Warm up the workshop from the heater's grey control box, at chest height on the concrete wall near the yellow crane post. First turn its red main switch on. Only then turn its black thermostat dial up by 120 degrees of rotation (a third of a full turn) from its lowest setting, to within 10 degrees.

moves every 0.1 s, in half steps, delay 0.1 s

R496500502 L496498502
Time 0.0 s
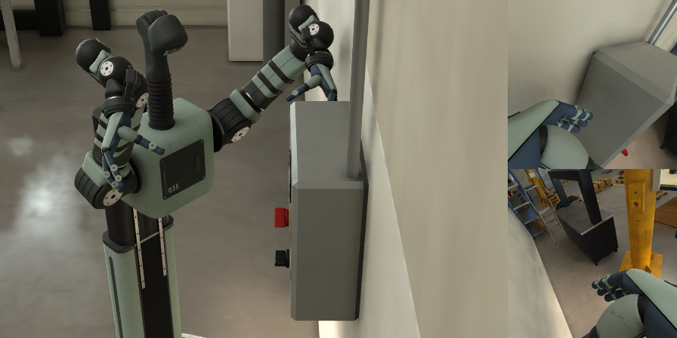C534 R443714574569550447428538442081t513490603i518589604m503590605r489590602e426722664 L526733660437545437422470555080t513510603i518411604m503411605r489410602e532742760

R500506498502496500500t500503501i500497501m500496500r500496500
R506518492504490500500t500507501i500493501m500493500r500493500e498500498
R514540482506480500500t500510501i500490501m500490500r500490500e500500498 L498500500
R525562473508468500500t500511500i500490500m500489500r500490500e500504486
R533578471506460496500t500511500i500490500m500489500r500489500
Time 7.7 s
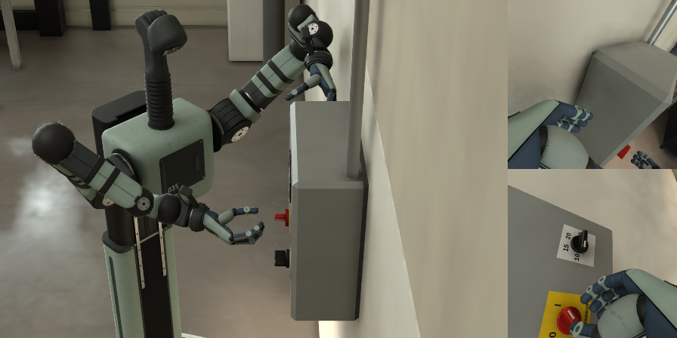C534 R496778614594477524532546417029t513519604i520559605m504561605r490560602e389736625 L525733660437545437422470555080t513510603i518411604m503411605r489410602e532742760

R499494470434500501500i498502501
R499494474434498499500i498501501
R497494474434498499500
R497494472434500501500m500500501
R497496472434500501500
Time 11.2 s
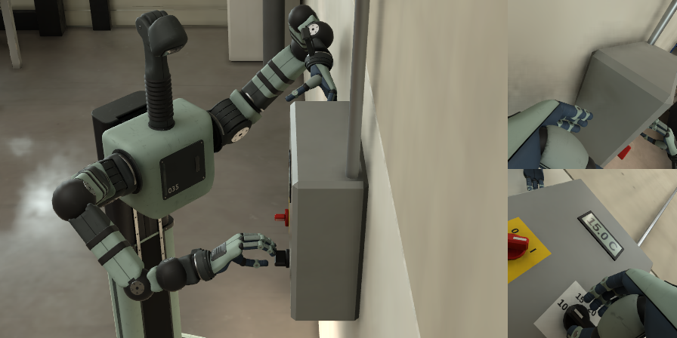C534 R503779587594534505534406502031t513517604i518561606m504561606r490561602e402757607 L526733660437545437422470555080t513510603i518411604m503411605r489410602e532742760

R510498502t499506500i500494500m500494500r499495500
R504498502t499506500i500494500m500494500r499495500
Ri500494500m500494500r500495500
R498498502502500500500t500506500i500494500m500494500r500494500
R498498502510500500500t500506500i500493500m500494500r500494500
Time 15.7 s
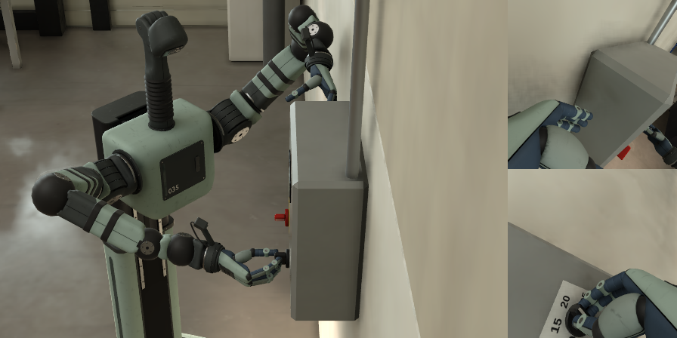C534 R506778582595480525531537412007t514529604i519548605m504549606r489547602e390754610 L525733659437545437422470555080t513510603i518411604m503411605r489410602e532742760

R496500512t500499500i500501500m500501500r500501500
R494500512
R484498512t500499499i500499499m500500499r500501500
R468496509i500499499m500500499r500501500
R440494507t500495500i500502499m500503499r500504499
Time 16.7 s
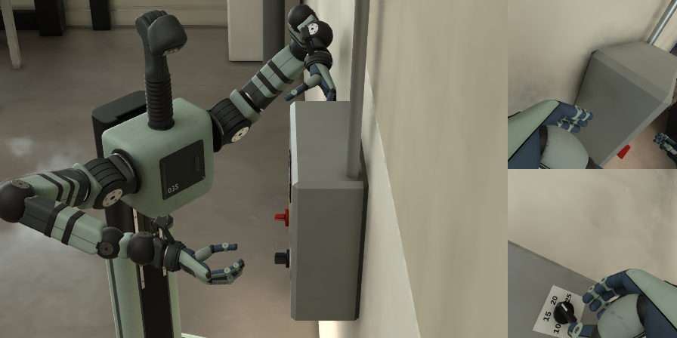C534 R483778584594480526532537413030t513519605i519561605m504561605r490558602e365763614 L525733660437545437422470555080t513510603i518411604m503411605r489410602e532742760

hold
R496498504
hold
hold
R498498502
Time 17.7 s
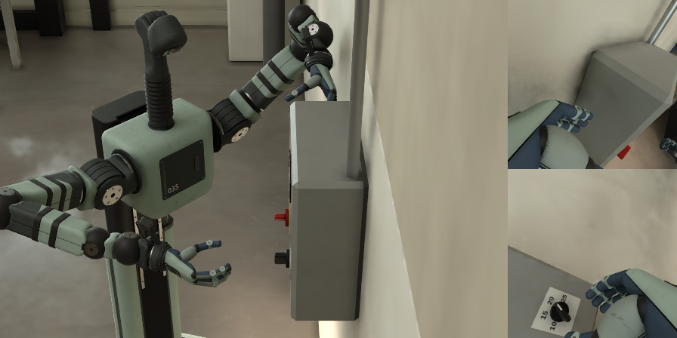C534 R478778584594480526532537413045t513511604i518568605m503568605r490568602e359768616 L525733659437545437422470555080t513510603i518411604m503411605r489410602e532742760

hold
hold
hold
hold
hold
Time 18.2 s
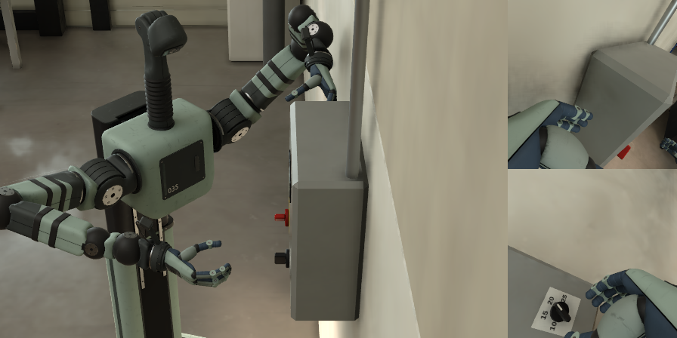C534 R478778584594480526532537413045t513511604i518568605m503568605r490568602e359768616 L525733660437545437422470555080t513510603i518411604m503411605r489410602e532742760

hold
hold
hold
hold
hold
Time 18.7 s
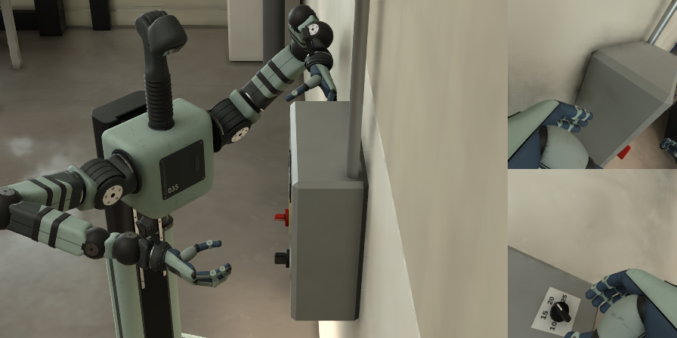C534 R478778584594480526532537413045t513511604i518568605m503568605r490568602e359768616 L525733660437545437422470555080t513510603i518411604m503411605r489410602e532742760

hold
hold
hold
hold
hold
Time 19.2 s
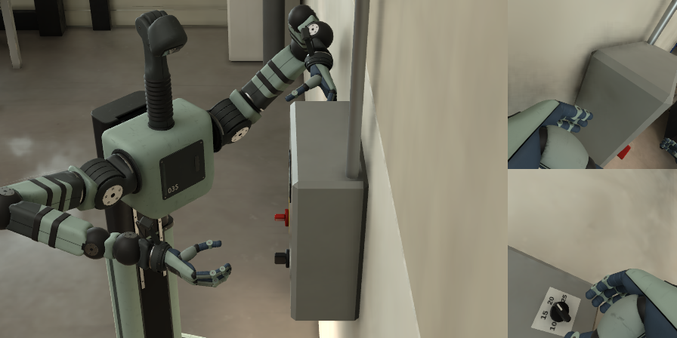C534 R478778584594480526532537413045t513511604i518568605m503568605r490568602e359768616 L525733660437545437422470555080t513510603i518411604m503411605r489410602e532742760

hold
hold
hold
hold
hold
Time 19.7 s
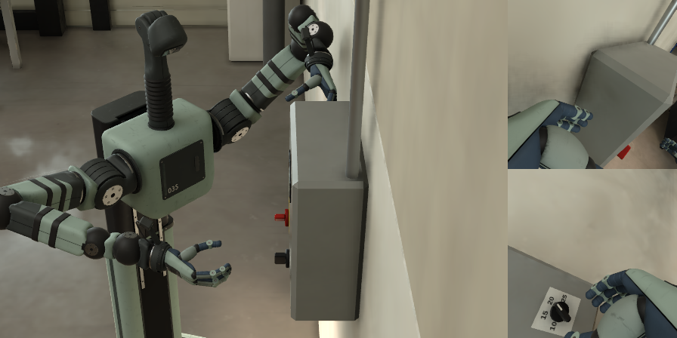C534 R478778584594480526532537413045t513511604i518568605m503568605r490568602e359768616 L525733659437545437422470555080t513510603i518411604m503411605r489410602e532742760

done
